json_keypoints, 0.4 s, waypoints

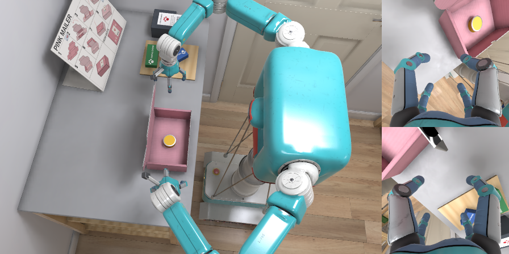R 474 -203 975, 0 0 -100, 15 -99 0, 102, tips 0 -58 123, 58 0 124, 0 57 124, -58 0 123. L 415 252 989, 1 -40 -92, 29 -88 39, 77, tips 0 45 124, 46 0 124, 0 -45 123, -46 0 123. Base. Camera 365 531 2115, 0 -42 -91, -99 -10 5
{"right": {"points": [474.0, -203.6, 1095.3, 464.9, -143.1, 975.5, 483.1, -263.5, 975.2], "thumb": [0.0, -57.9, 123.3], "index": [57.8, 0.0, 123.8], "middle": [0.0, 57.3, 123.6], "ring": [-57.9, 0.0, 123.4]}, "left": {"points": [414.2, 300.5, 1098.7, 429.3, 209.4, 1007.9, 401.4, 294.7, 970.0], "thumb": [0.0, 45.3, 123.6], "index": [45.7, 0.0, 123.7], "middle": [0.0, -45.5, 123.4], "ring": [-45.5, 0.0, 123.3]}, "base": [0.0, 0.0, 0.000]}

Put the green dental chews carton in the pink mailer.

{"right": {"points": [550.2, -276.2, 1088.9, 567.0, -216.4, 968.8, 533.6, -336.7, 969.1], "thumb": [0.0, -59.2, 123.3], "index": [60.1, 0.0, 123.8], "middle": [0.0, 59.0, 123.6], "ring": [-58.7, 0.0, 123.4]}, "left": {"points": [414.1, 300.4, 1098.8, 429.2, 209.2, 1008.0, 401.2, 294.9, 970.0], "thumb": [0.0, 45.5, 123.7], "index": [46.1, 0.0, 123.7], "middle": [0.0, -45.8, 123.4], "ring": [-45.9, 0.0, 123.3]}, "base": [0.2, 0.0, -0.001]}
